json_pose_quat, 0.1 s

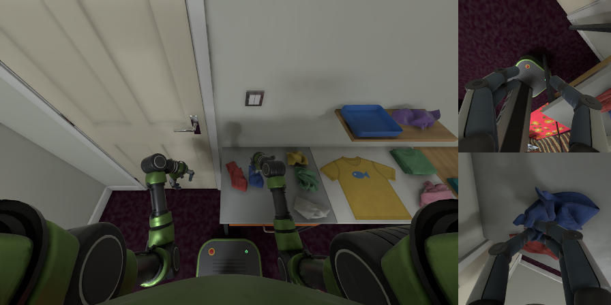R 540 -141 895, 27 10 -96, -89 -34 -29, 0, tips 0 -6 146, 12 7 146, -12 7 147. L 436 236 907, -9 -1 -100, 57 -82 -4, 49, tips 0 34 145, 12 -32 146, -12 -32 146. Base. Head 0 55. Camera 105 0 1657, 57 0 -82, 0 -100 0
{"right": {"position": [0.540, -0.141, 0.895], "rotation": [0.120, -0.815, 0.561, -0.083], "gripper": 0.000, "thumb": [0.000, -0.006, 0.146], "index": [0.012, 0.007, 0.146], "middle": [-0.012, 0.007, 0.147]}, "left": {"position": [0.436, 0.236, 0.907], "rotation": [0.006, -0.953, -0.301, 0.045], "gripper": 0.049, "thumb": [0.000, 0.034, 0.145], "index": [0.012, -0.032, 0.146], "middle": [-0.012, -0.032, 0.146]}, "base": [0.000, 0.000, 0.000], "head": [-0.001, 0.959]}

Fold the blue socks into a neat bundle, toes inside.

{"right": {"position": [0.526, -0.145, 0.899], "rotation": [0.140, -0.809, 0.563, -0.098], "thumb": [0.000, 0.026, 0.125], "index": [0.012, -0.016, 0.134], "middle": [-0.012, -0.019, 0.132]}, "left": {"position": [0.437, 0.236, 0.907], "gripper": 0.048, "thumb": [0.000, 0.033, 0.145]}}
